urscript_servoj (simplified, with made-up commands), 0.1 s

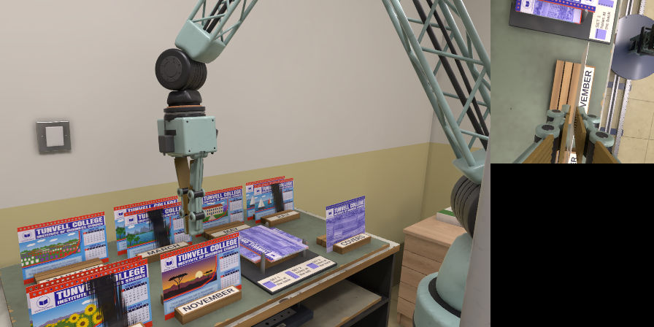R joints -34 23 119 3 43 120, 516 340 203, -10 -2 -100, -100 -2 10, 8. Torso joints 157. Camera -147 731 498, 76 -62 -20, -63 -78 2
servoj([-0.5873, 0.4079, 2.0728, 0.0594, 0.7511, 2.0901])
rq_move(243)
set_torso([0.157])

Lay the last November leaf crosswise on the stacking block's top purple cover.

servoj([-0.5980, 0.4029, 2.0823, 0.0786, 0.7412, 2.1021])
rq_move(242)
